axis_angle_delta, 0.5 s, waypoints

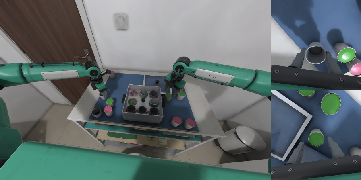R 568 -183 99, -1 0 -100, -71 -70 0, 62. L 523 285 72, 0 -1 -100, -71 -71 1, 52. Base. Camera 135 9 566, 67 7 -74, 11 -99 0

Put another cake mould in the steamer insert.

right position: 0.0 0.0 0.0
left position: -0.7 -3.9 9.3; rotation: -0.05 -0.04 -1.00 2.7; gripper: 4.9
base: 0.0 0.0 0.0
